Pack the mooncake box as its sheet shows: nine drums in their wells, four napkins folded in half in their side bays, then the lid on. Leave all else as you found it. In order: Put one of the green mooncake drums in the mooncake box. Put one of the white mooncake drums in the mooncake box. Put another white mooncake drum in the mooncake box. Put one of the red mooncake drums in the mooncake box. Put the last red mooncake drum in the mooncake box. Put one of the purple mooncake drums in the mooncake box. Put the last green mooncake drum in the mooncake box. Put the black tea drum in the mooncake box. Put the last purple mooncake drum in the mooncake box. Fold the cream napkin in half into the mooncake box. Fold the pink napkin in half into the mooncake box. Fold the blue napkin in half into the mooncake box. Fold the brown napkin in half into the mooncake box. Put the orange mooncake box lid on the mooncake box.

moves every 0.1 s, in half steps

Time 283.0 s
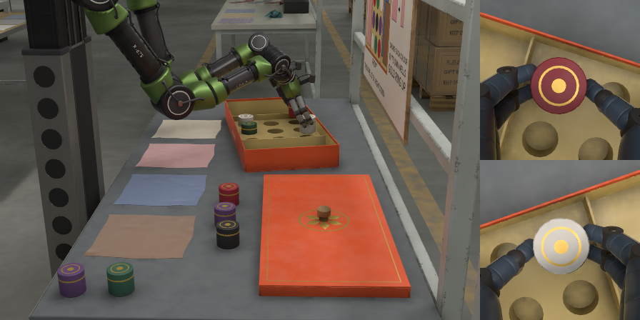C520 R552646746543590493485500401044t500469645i512531647m488531647e451613692 L548646789543589516535500406044t500531645i512470647m488469647e437626782

R499516502501530498500 L498518496500464497500
R499514502501526498500 L498516496500468497500
R500510500501518498500m500487497 L500510497501476498500
R498506499500512500500 L500506497500482500500
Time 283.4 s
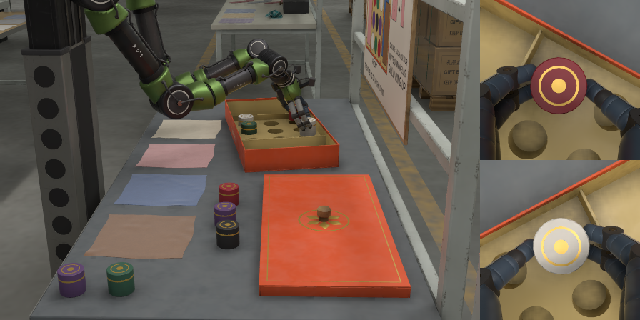C520 R553648747542590488472500404044t500469645i512530647m488531647e450613694 L548649789541588523550500414044t500531645i512470647m488469647e434626781

R498502499500508500500 L498502496500490500500
L497500498
hold
Lt500485497
hold
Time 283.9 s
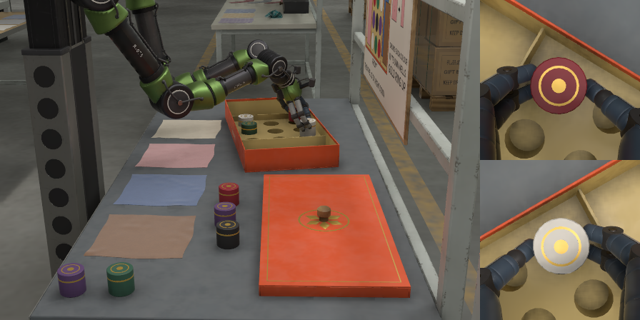C520 R553649747542590487469500405044t500469645i512530647m488531647e450613694 L548649789540588525553500415044t500531645i512470647m488469647e434626780

L498498499
R498500499
R497502498 L498500499
R497504498 L498504499
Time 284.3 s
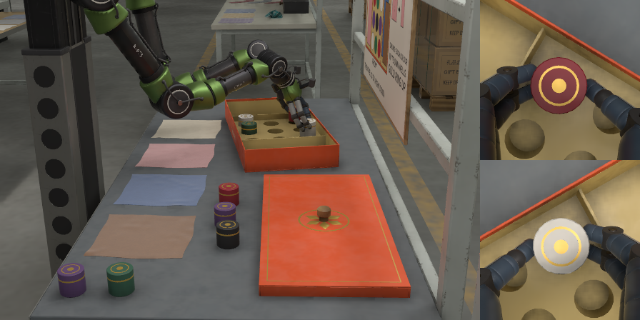C520 R553649747542590487469500405044t500469645i512530647m488531647e450613694 L548649789540588525553500415044t500531645i512470647m488469647e434626780

R497508498 L498506499
R497510498 L498510499
R497512500 L498510499
R497512500 L498510499
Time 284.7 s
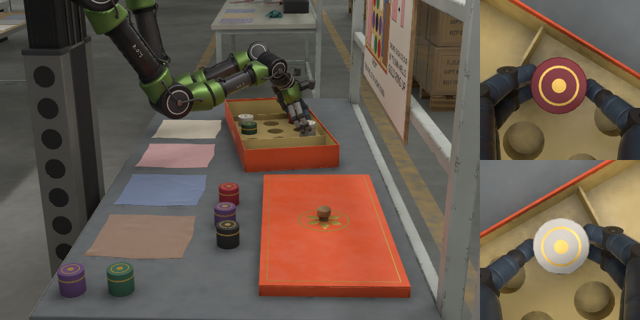C520 R553651746542590487469500405044t500469645i512530647m488531647e450613694 L548651789540588525553500415044t500531645i512470647m488469647e434626780

R497512500 L497510498
R497512498 L497512498
R498496499 L498496499
R500494497
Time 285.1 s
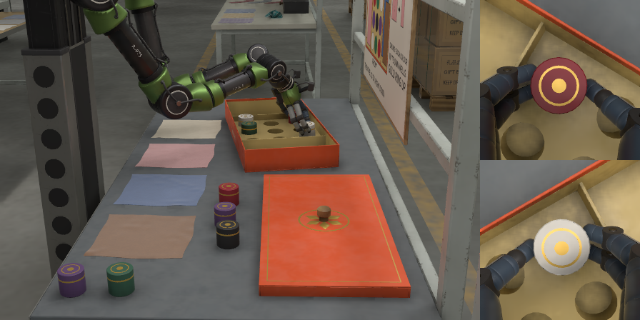C520 R552652747542590487469500405044t500469645i512530646m488531647e449613694 L547653789540588525553500415044t500531645i512470647m488469647e433626780

hold
L498494499
hold
hold
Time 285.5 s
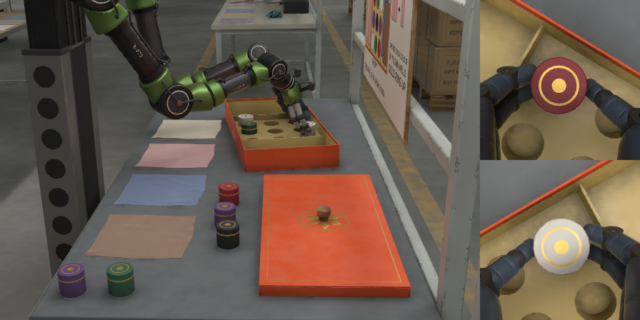C520 R553651747542590487469500405044t500469645i512530647m488531647e450613694 L548652789540588525553500415044t500531645i512470647m488469647e433626780

R498498499 L497498498
R498500499 L497500498
R498504499 L497502498
R497506498t500514497m500486496 L497506498
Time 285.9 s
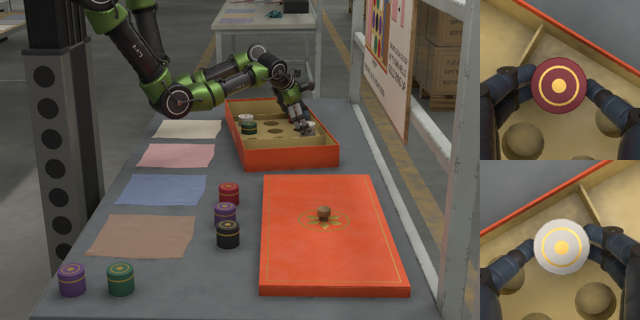C520 R553652747542590487469500405044t500469645i512530647m488531646e450613694 L548652789540588525553500415044t500531645i512470647m488469647e433626780

R497510498 L497508498
R500512497 L498510499
R498498499 L498498499
R500496497
